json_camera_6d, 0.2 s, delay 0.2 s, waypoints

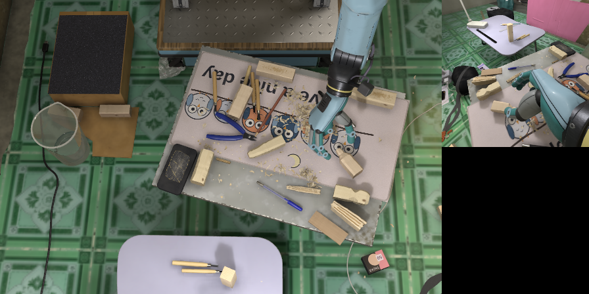R 281 -3 1465, 41 72 56, -87 49 0, 52, tips 15 13 124, 23 80 125, 6 81 125, -10 40 66, -21 39 59. Camera 1728, -6 -36 -93
{"arm": {"position": [0.281, -0.003, 1.465], "rotation": [0.275, 0.485, -0.830, -0.869, 0.495, 0.001], "gripper": 0.052, "thumb": [0.015, 0.013, 0.124], "index": [0.023, 0.080, 0.125], "middle": [0.006, 0.081, 0.125], "ring": [-0.010, 0.040, 0.066], "little": [-0.021, 0.039, 0.059]}}

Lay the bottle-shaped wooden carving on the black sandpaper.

{"arm": {"position": [0.308, 0.000, 1.473], "rotation": [0.324, 0.350, -0.879, -0.866, 0.483, -0.127], "gripper": 0.052, "thumb": [0.015, 0.014, 0.124], "index": [0.024, 0.082, 0.125], "middle": [0.006, 0.081, 0.125], "ring": [-0.010, 0.040, 0.066], "little": [-0.021, 0.039, 0.059]}}
